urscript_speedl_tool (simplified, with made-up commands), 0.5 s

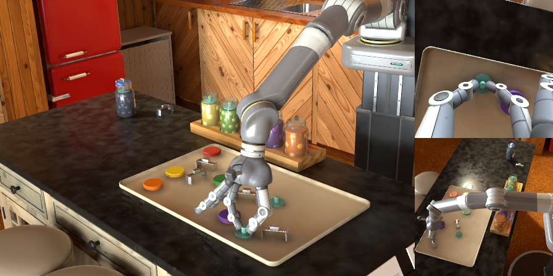R 54 782 1331, -16 97 -21, -79 0 61, 13, tips 0 -23 176, 30 120 161, 0 13 178, -30 124 158. Base. Camera 816, -2 38 92, 100 5 0

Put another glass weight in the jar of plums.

speedl(in_tool([-0.011, 0.013, -0.086, 0.00, -0.01, -0.02]), a=5)
rq_move(255)
set_thumb([0.000, 0.005, 0.000])
set_index([0.000, -0.009, 0.008])
set_middle([0.000, -0.003, 0.000])
set_ring([0.000, -0.011, 0.010])
set_base([0.000, 0.000, 0.000])
